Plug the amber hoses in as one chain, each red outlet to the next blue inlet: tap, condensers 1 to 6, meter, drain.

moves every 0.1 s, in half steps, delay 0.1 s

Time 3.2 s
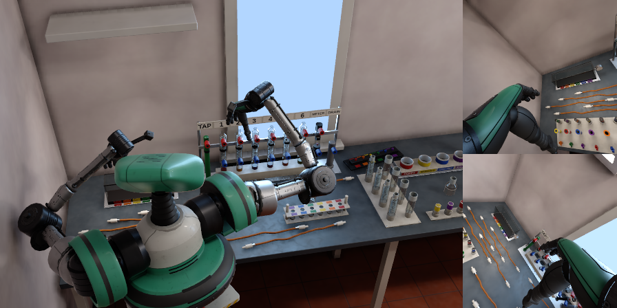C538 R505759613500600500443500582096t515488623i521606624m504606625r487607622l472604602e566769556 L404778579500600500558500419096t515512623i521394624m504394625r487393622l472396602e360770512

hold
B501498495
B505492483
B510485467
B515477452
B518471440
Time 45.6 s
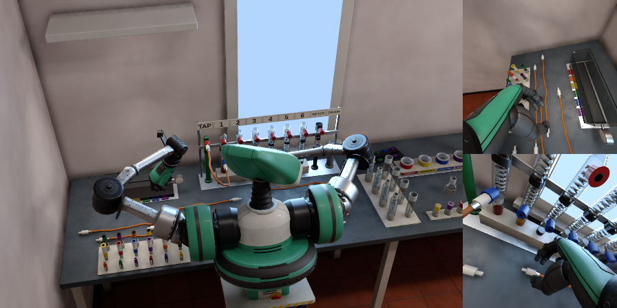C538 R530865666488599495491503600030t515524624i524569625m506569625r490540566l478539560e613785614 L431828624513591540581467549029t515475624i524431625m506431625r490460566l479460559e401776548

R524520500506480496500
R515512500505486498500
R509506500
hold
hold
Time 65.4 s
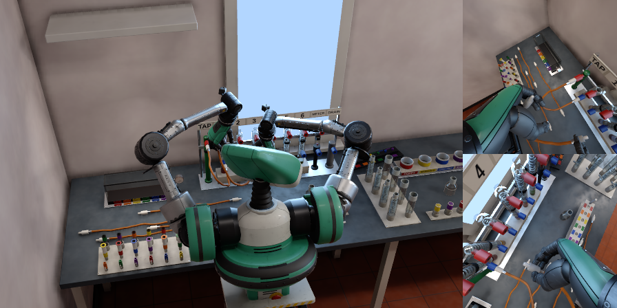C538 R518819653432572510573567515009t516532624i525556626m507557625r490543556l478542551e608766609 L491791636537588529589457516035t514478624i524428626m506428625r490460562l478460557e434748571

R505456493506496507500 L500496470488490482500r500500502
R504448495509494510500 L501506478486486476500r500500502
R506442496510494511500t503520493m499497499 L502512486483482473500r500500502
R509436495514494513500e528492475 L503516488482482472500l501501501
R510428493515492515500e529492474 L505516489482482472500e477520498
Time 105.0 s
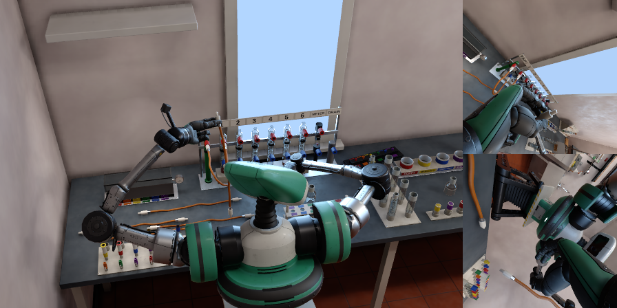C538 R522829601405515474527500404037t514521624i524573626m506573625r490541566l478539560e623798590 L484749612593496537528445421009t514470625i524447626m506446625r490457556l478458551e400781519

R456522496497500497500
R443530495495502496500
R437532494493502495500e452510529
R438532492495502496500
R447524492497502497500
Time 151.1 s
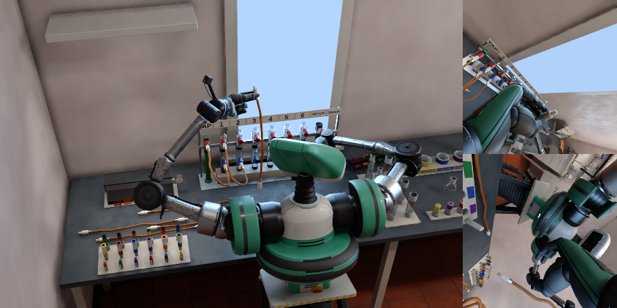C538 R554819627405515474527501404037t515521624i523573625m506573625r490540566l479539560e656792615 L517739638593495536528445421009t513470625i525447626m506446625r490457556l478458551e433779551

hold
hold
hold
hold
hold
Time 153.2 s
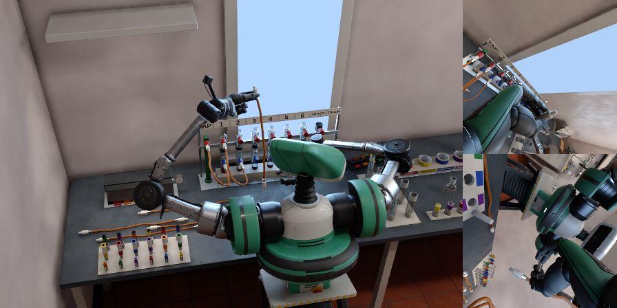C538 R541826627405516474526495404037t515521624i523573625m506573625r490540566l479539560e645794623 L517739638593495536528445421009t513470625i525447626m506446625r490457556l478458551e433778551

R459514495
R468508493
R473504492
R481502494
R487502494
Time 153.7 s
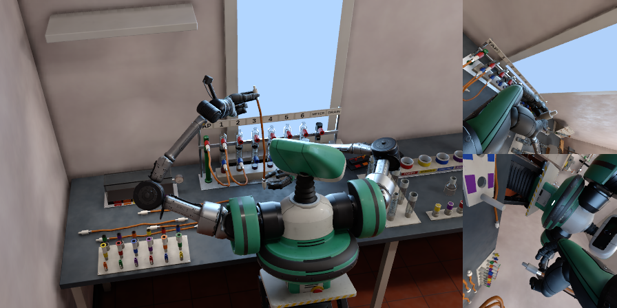C538 R531829626405517473526494404037t515521624i523573625m506573625r490540566l479539560e638796626 L517739638593495536528445421009t513470625i525447626m506446625r490457556l478458551e433778550

hold
hold
hold
hold
R500500500497500501500t500503500i500497500m500497500
R502500501497502503500t500505500i500495500m500495500
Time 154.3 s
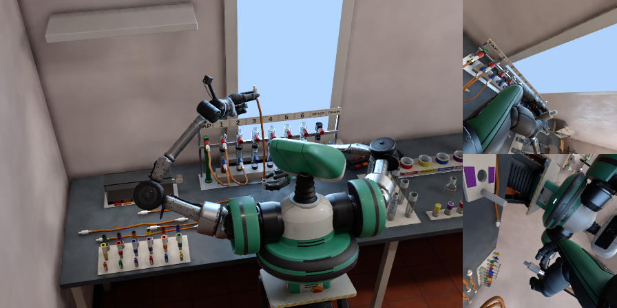C538 R530829626405517474526494404037t515521624i523573625m506573625r490540566l479539560e638796626 L517739638593495536528445421009t513470625i525447626m506446625r490457556l478458551e433778550

R503500499497502503500i500495500m500495500
R503500499498500504500t500504500i500495500m500495500
Rt500503500i500495500m500495500
Rt500503500i500495500m500495500
Rt500503500i500495500m500495500
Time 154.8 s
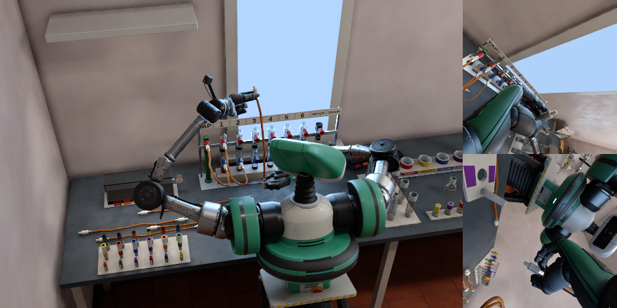C538 R530830626405514474526493404023t515527624i523565625m506564625r490540566l479539560e639797626 L517739638593495536528445421009t513470625i525447626m506446625r490457556l478458551e433778550

Rt500503500i500495500m500495500
Rt500504500i500495500m500495500
Rt500504500i500495500m500495500
Rt500504500i500494500m500495500
Rt500499500i500496500m500499500
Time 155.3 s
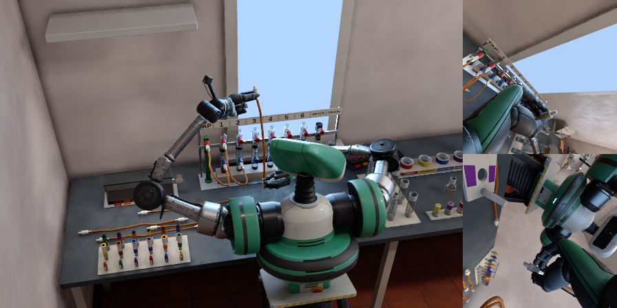C538 R530830626405514474526493404012t515531624i524558626m506557626r490540566l479539560e638797626 L517739638593495536528445421009t513470625i525447626m506446625r490457556l478458551e433778550

R501500498t500508498i499496498m500497498r500500499l500500499 L501500498
R504504495505498498500t501517495i498494497m500494496r500500497l500500497 L500504491497496501500
R508512492512496497500t502523492i498492496m499491495l501500497 L497512483493492501500
R513520486521490496500i498491496r500500497 L496522470486488502500
R518528479528486495500i498490496m499490495r500500497l501501498 L495530463481482503500
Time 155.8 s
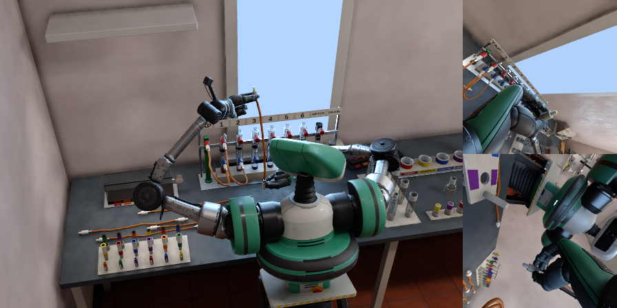C538 R531831625405517473527498404006t515534624i523555625m506556625r490540563l479539557e639796625 L516741636592497540531442424009t513470625i525447626m506446625r490457556l478458551e433778548

R519528478533486495500m500493497l501500498 L493536457479480504500
R517528481536486494500r500500497l500500498 L494538460476480505500
R518526484536484492500t500492504i501503502m501504504r500500505l500499504e499466497 L495538463475480507500
R516524488534484491500t499496504i501500502m501501503e497462497 L493540466475482507500
R515520491534486491500t499498503i501498501l500500504 L493544471474484508500
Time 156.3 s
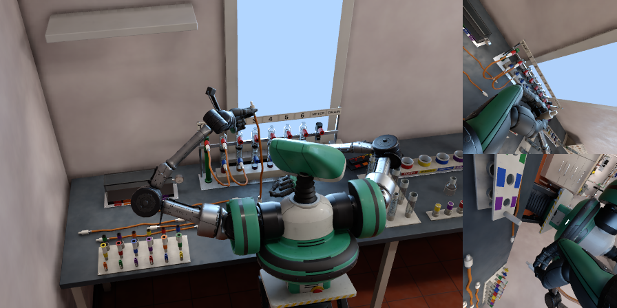C538 R536840619411531468541525412000t516541623i523553625m506551624r490539563l479539557e640789624 L514751626583510555545430444009t513470625i525447626m506446625r490457556l478458551e432778544

R512518492534486491500t500504501 L493546475474484510500
R511518496534486491500t501507498i500496499m500496499r500501500 L495548481473484512500
R508516501534486491500t502515494i498492497m499493496r500500497l500500498 L495548487473484512500
R506514507534486491500t501513495i498493498m499493497l501500497 L494550493471486511500
R505512509536486492500t500505498i499497499m500498499r500500497 L495552498471488511500
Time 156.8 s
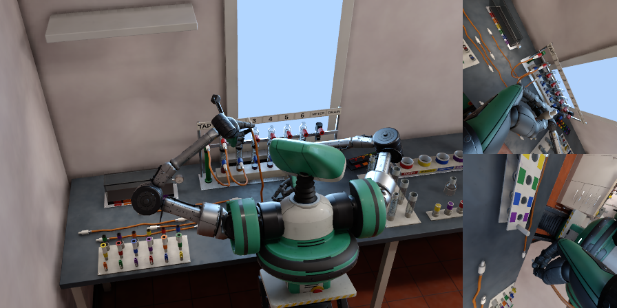C538 R539845619418548469553546429000t515543624i524550625m506550625r490540564l479539558e638781624 L512765621573531561558425469009t513470625i525447626m506446625r490457556l478458551e433775546

R502510516536486494500t500503499i500498499r500500497l501500497 L495554502470490513500e514478524
R500508520534486493500t500502499i500499499m500499499e480464496 L497556507471490516500
R498506525534486491500t501504499r500501499l500501499 L496558514470492518500
R495504531534488491500 L496560520470494518500
R491504535534486493500t501505499l500501501 L497560527470494518500
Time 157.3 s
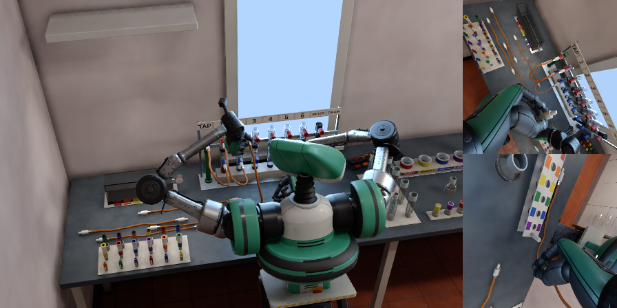C538 R540848624425562477565561454000t514540625i523548625m506550625r490540561l479540555e633773623 L511781623562556555570429494009t513470625i525447626m506446625r490457556l478458551e437771554

R489502539536486494500t500505499r499500501l500500501 L499562532470496518500
R485500544536486494500t500504499i501502500m500499500 L498566539470498518500e527482553
R482500551536486494500r500500501 L498570543470500519500
R478498556534484493500r500500501l500500501 L502574551470504519500
R475496561534484491500t500503499r500500501 L503576558470506519500
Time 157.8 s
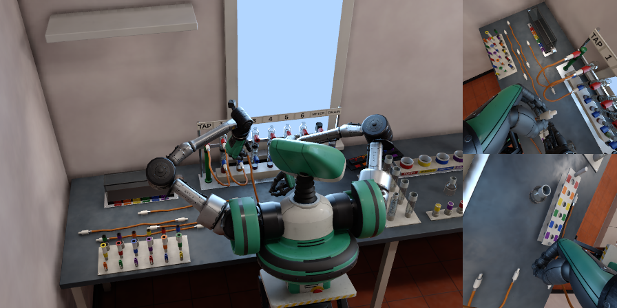C538 R536849636432572488573567483000t514540625i524548625m506550625r490541562l479540556e623767622 L510799632549579538581443514009t513470625i525447626m506446625r490457556l478458551e445767570

R472494564534484493500r500500502l500500501 L505578563470508519500
R471494566533484495500l500499501e451484496 L504574565470508518500
R472494569524488495500 L502560571476508514500
R476494568515492496500 L498542574481506509500
R482498566503496497500 L493522576485504504500e554506550
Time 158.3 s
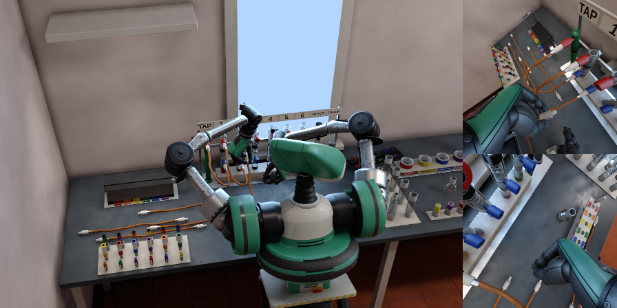C538 R529848654437578499577563510000t514540625i524548625m506550625r490540564l478539558e612765623 L510818649538592512590460520009t513470625i525447626m506446625r490457556l478458551e459770589

R486500562496498498500 L487506573490502502500
R490500548495500498500e483536514 L488498556496500500500
R493500530496502498500e488530512 L493496536498500499500
R496498514e498516505 L496496518
hold
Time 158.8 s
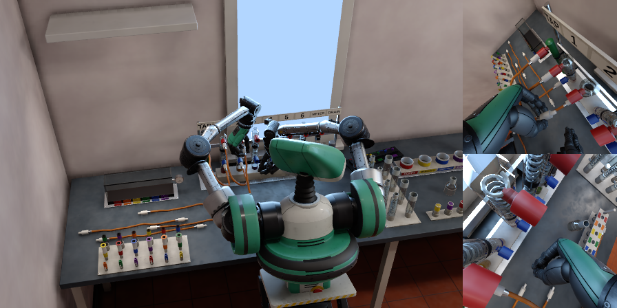C538 R526848667439579496578561509000t514540625i524548625m506550625r490540564l478539558e607773626 L508820663537593504590463522009t513470625i525447626m506446625r490457556l478458551e468771596

R500500500500500500500
hold
hold
hold
hold
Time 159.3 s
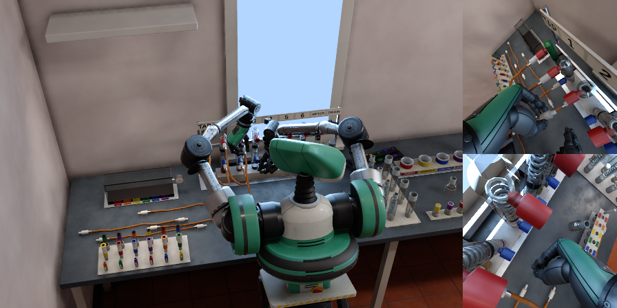C538 R526848667439579496578561509000t514540625i524548625m506550625r490540564l478539558e607773626 L508820664537593505590463521009t513470625i525447626m506446625r490457556l478458551e468771596

Rt501504499i500502500
R502498496t501502499i500504501m500502500l501500501 L502498496
R503498493t501494500i502513503m500510501r500500501 L501498492
R504498486t501484500i502519502m501519500r500500502l500500501 L503498484
R504498476t500482500i500518500m500520500l500500501 L504498476
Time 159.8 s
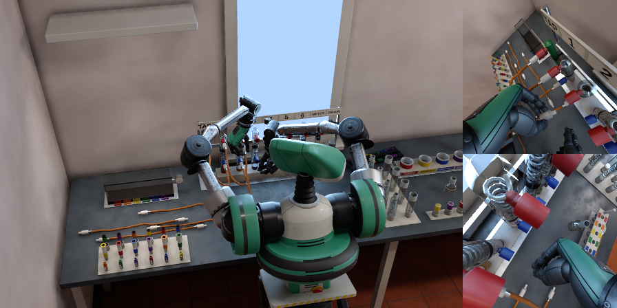C538 R527848666439579496578561509003t515537625i524553627m507556626r490540565l479539559e608773626 L508820663537593505590463521009t513470625i525447626m506446625r490457556l478458551e467770595

R506498467i499513498 L506498467e487482481
R506500461i499509499 L506498461498500499500e486476476
R509500460 L507498459
R507500464i500503500 L508500462
R506498472 L506500472
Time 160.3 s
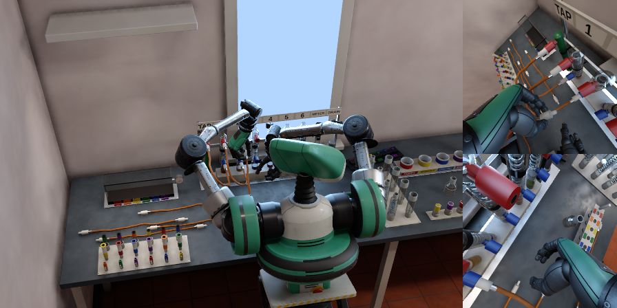C538 R528848657439579497578561509036t515521625i523572626m507573625r490540566l479539559e612769625 L510820654537593505590463521009t513470625i525447626m506446625r490457556l478458551e462767590

R504498482 L504498482
R502498490 L502498490
R500500496
L501500498
hold
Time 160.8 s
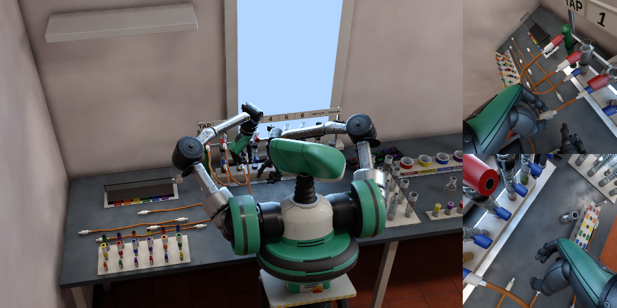C538 R529848653438579496578562509037t515521625i523573626m507573625r490540566l479539559e613769624 L510820650537593505590463521009t513470625i525447626m506446625r490457556l478458551e461767589

hold
R505494493 L500496500
R510490487 L500490500
R518484475 L501484498
R523478467499500502500 L502478496503500499500
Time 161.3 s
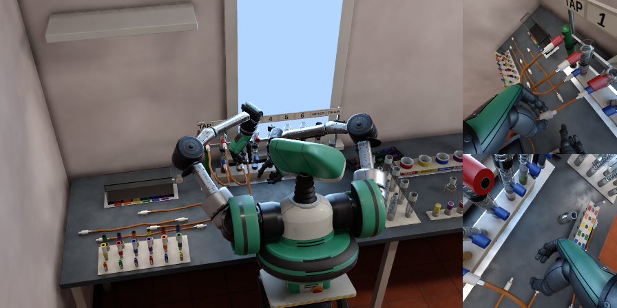C538 R530847652439579496578561509037t515521625i523573626m507573625r490540566l479539559e615767623 L510819650537593504590463522009t513470625i525447626m506446625r490457556l478458551e461766589

R528474462493502501500 L502474496505500498500
R527472464488506503500 L502468496506502496500
R524476471479510504500e536498494 L500464496507504494500
R520478478472512505500e527506499 L501460494510504491500
R517480486466514507500 L501456492513504490500
